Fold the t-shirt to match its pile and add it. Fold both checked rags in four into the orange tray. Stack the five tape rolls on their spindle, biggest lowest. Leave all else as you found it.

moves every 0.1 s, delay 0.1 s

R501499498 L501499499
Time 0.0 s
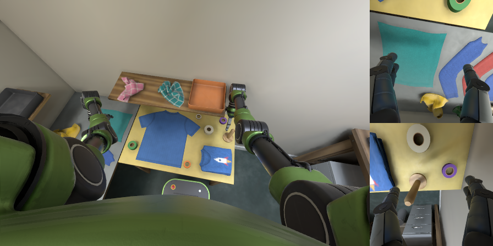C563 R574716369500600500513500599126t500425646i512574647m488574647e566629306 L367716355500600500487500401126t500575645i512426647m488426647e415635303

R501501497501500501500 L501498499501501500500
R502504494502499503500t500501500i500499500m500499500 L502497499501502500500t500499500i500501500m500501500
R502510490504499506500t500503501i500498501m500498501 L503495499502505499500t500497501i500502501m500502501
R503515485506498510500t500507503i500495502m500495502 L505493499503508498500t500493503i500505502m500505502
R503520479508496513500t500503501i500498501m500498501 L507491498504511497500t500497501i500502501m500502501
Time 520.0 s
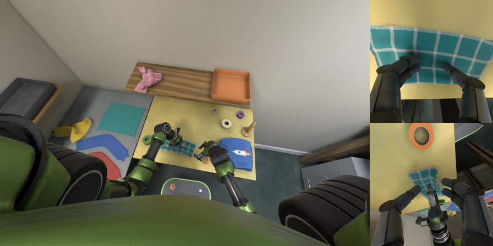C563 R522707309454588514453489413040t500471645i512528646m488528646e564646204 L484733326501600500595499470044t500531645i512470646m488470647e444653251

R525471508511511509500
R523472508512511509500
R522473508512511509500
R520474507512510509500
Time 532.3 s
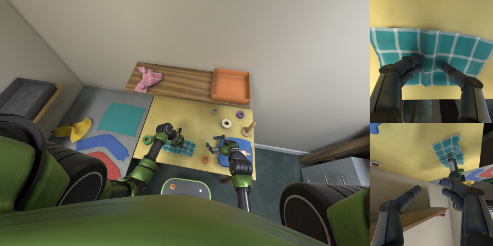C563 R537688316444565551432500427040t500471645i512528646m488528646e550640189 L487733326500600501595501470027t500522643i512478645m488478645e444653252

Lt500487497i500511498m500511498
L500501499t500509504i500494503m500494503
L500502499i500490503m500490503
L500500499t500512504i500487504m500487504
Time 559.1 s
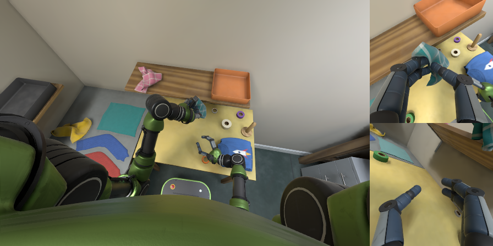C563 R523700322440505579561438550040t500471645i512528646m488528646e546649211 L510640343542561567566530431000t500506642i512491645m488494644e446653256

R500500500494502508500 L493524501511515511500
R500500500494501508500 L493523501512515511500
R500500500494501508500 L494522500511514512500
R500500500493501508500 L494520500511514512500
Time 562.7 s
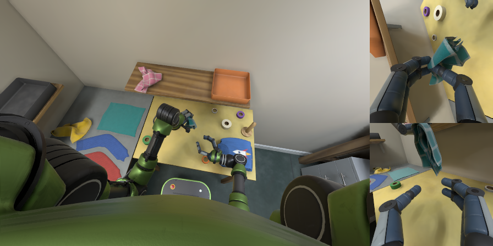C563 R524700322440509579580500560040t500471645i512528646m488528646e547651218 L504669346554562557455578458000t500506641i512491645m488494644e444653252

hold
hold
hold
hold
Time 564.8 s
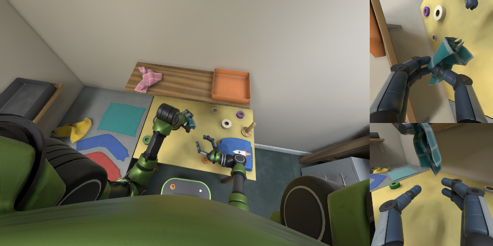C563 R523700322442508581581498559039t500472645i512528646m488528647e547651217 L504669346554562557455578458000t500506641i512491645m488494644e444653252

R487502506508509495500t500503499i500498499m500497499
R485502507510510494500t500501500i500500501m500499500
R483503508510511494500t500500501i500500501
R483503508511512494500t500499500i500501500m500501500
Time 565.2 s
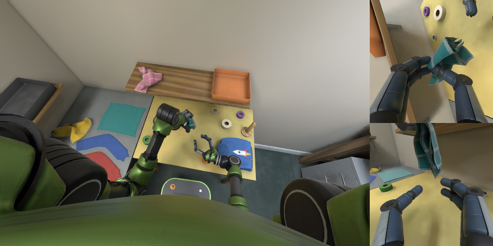C563 R519701325451503587586488549035t500474645i512527647m488526646e550650214 L504669346554562557455578458000t500506641i512491645m488494644e444653252

R483503508511512493500i500499500m500499500
R483503509511512493500t500501500m500499500
R482503509510512493500t500505499i500496499m500497499
R483504509510512494500t500502500i500498500m500498500
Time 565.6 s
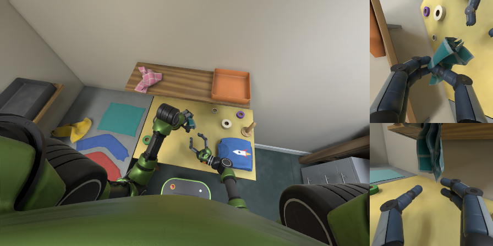C563 R513702329465494593591475533032t500475645i512525646m488525646e556650213 L504669346554562557455578458000t500506641i512491645m488494644e444653252

R484503508509511494500t500503499i500496499m500497499
R486504506508510495500t500499501i500500501m500500501
R489503504506508496500
R492503502504505497500
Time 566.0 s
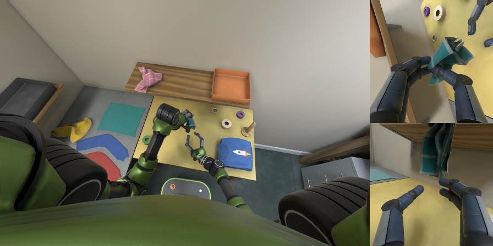C563 R509703331474488596592468521031t500475645i512524647m488524647e560651217 L504669346554562557455578458000t500506641i512491645m488494644e444653252

R495501501503503498500
hold
hold
hold
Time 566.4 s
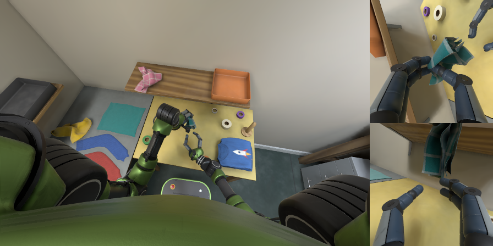C563 R508703332476486596592466518032t500475646i512524647m488525647e561651218 L504669346554562557455578458000t500506641i512491645m488494644e444653252

hold
R500499501
R500498503
R500498506
R500497509
R500497512
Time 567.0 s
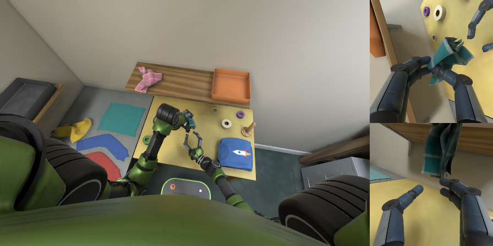C563 R508703333476486596592466518032t500475646i512524647m488525647e560651219 L504669346554562557455578458000t500506641i512491645m488494644e444653252

R500496514
R500495516
R500495516
R500496515
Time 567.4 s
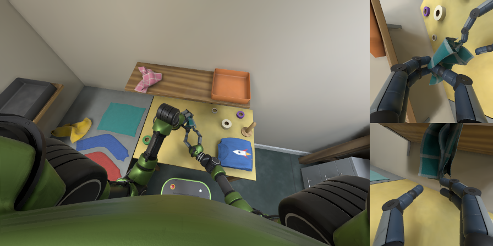C563 R508701338476486596592466518032t500475646i512524647m488525647e558652222 L504669346554562557455578458000t500506641i512491645m488494644e444653252

R499496513
R499497510
R500498506499500500500
R500498503
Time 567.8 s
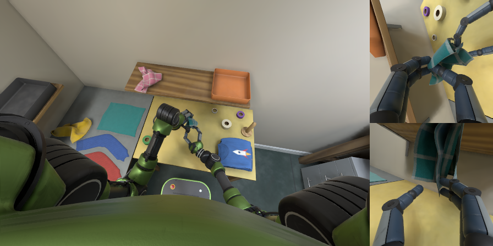C563 R508700342476486596592466518032t500475646i512524647m488525647e557652225 L504669346554562557455578458000t500506641i512491645m488494644e444653252

hold
R500499500
hold
hold
hold
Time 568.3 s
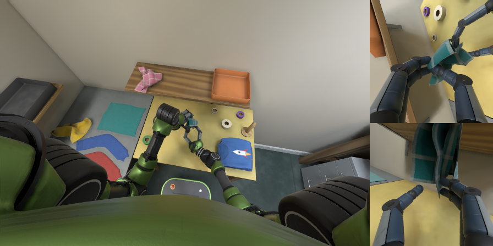C563 R508700343476487596592466518032t500475646i512524647m488525647e557652225 L504669346554562557455578458000t500506641i512491645m488494644e444653252

R501499499t500501500i500498500m500499500
R502498500t500505499i500495499m500496499
R503498500t500504500m500496500
R503498500t500504499m500496499
R502498500t500510497i500492498m500492498
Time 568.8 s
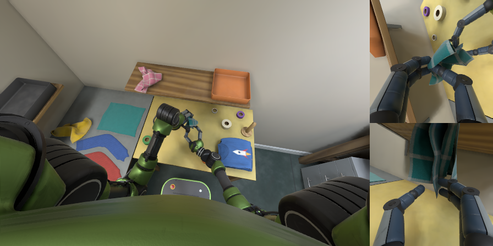C563 R509700344476487596592466518024t500479645i512520646m488521647e557652225 L504669346554562557455578458000t500506641i512491645m488494644e444653252

R502497501t500505500i500496500m500495500
R501496501t500503501
R501496501t500500501
R500496500t500508497i500493498m500494498
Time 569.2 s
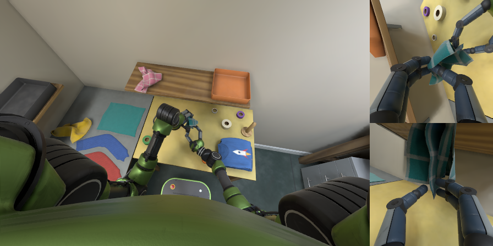C563 R510699344476487596592466519015t500484645i512516646m488516646e557652224 L504669346554562557455578458000t500506641i512491645m488494644e444653252

R500496500t500499500i500499500m500499500
R500495499t500498501
R500496499
R500497499i500502501
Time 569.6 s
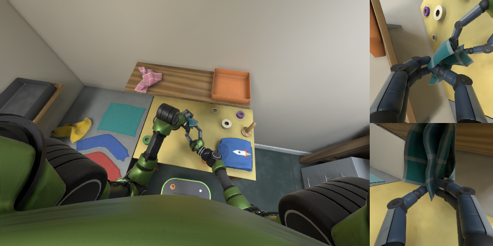C563 R510698344476487596592466518013t500484645i512514646m488515646e557652224 L504669346554562557455578458000t500506641i512491645m488494644e444653252

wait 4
R500499499t500502499i500499500m500499500
R501499499t500506498i500496499m500496499
Rt500502500i500498500m500499500
R501499499t500508497i500494498m500495498
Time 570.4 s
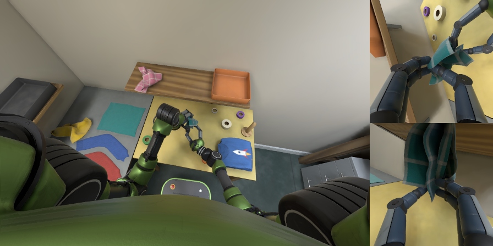C563 R510698344476487596592466518010t500486645i512514646m488513646e557652224 L504669346554562557455578458000t500506641i512491645m488494644e444653252

R501498499t500514494i500488496m500489496
R502498499t500521489i500483493m500483493
hold
Rt500514493
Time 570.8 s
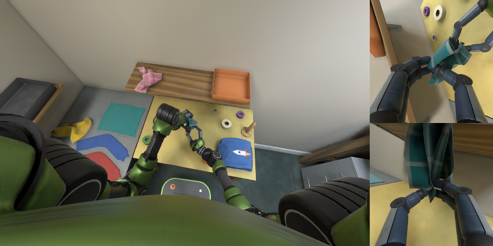C563 R510697344476487596592466518000t500495641i512507644m488508644e557652223 L504669346554562557455578458000t500506641i512491645m488494644e444653252

hold
hold
Ri500487494
Rm500487495
hold
hold
Rt500514493m500487494
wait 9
Rt500511494i500489495m500489495
R499500499t500502499i500497498m500497498
R499501499t500492503i500505501m500505501
R499502500t500489504i500508502m500507502
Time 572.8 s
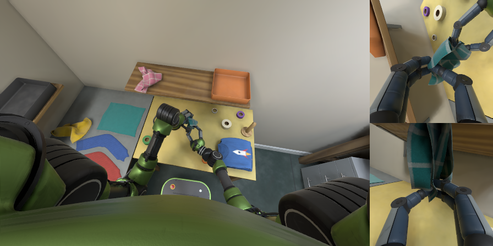C563 R510697344476487596592466518000t500494642i512508645m488508645e557652224 L504669346554562557455578458000t500506641i512491645m488494644e444653252

R500503500t500488504i500508502m500508502
R500503500t500493502
R502503500t500498501i500502501m500502501
R503503500
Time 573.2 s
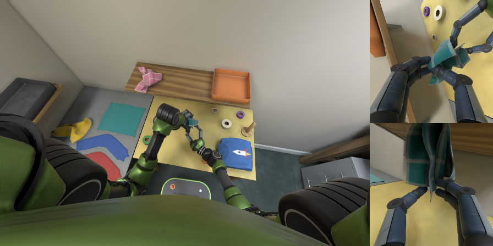C563 R510699345476487596592466519015t500483646i512515647m488515647e557652224 L504669346554562557455578458000t500506641i512491645m488494644e444653252

R504501500t500501500
R505499500
R506497501
R507497501
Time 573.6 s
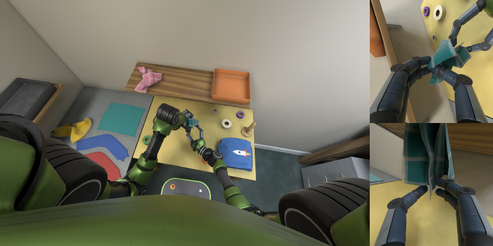C563 R512699345476487596592466519014t500484646i512515647m488515647e556652225 L504669346554562557455578458000t500506641i512491645m488494644e444653252

R507496501
R507496500
R506496500
R505496500
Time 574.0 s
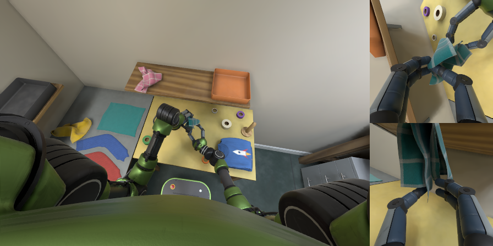C563 R514698346476487596592466519014t500484646i512515647m488515647e556652224 L504669346554562557455578458000t500506641i512491645m488494644e444653252

R503497499
hold
hold
hold
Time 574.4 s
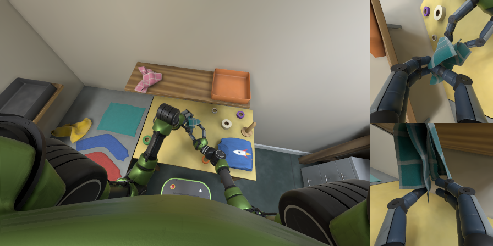C563 R515697346476487596592466519014t500484646i512515647m488515647e556652223 L504669346554562557455578458000t500506641i512491645m488494644e444653252

hold
R500499501
R499499502
R499499504
R499500504
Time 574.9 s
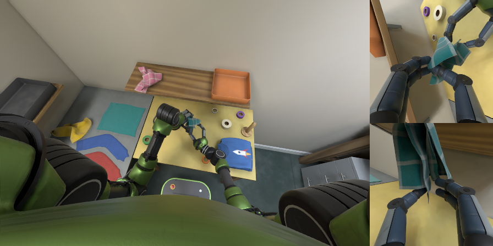C563 R515697346476487596592466518014t500484646i512515647m488515647e556652224 L504669346554562557455578458000t500506641i512491645m488494644e444653252

R499500504
R498499503t500501500i500499500m500499500
R498499501t500506498i500495498m500495498
R497500500t500511496i500491497m500491497
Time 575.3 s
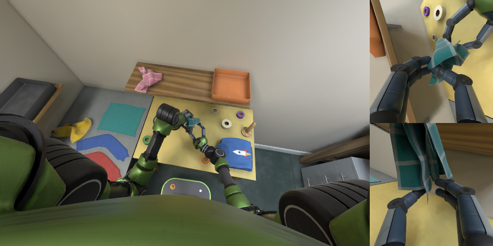C563 R514697348476487596592466518012t500485646i512514647m488514647e556653225 L504669346554562557455578458000t500506641i512491645m488494644e444653251

R497500499t500518492i500486494m500486494
R497501499t500519490i500484493m500484493
R497500498t500515492m500487495
Ri500488495
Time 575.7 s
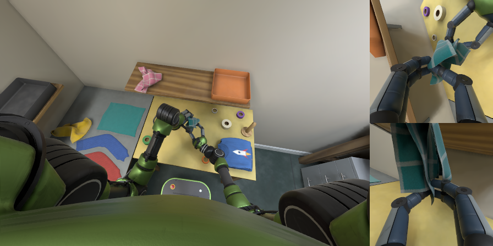C563 R514698348476487596592466518000t500496641i512507644m488505643e556653226 L504669346554562557455578458000t500506641i512491645m488494644e444653251

hold
R499500499i500488495m500489495
hold
hold
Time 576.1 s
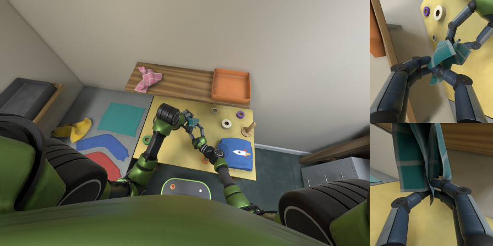C563 R513698348476487596592466518000t500495642i512506644m488505644e556653226 L504669346554562557455578458000t500506641i512491645m488494644e444653251

Ri500488495
hold
hold
R501496498499500500500t500514493 L499498498
R503492497497500500500 L498495498
